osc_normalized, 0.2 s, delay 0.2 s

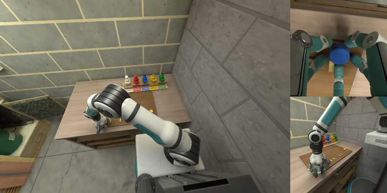R 350 506 29, 0 -1 -100, 74 68 -1, 43, tips 0 -30 146, 28 -9 147, 17 24 147, -17 24 146, -28 -9 146. Base. Head -7 54. Camera 14 182 876, 58 -7 -81, -12 -99 0

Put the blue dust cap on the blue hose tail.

[0.000, 0.000, 0.000, 0.000, 0.000, 0.000, 0.54, 0.000, 0.029, 0.003, -0.037, 0.012, -0.006, -0.018, -0.025, 0.000, 0.020, -0.025, 0.000, 0.029, 0.009, 0.004, 0.000, 0.000, 0.000, 0.000, 0.000]
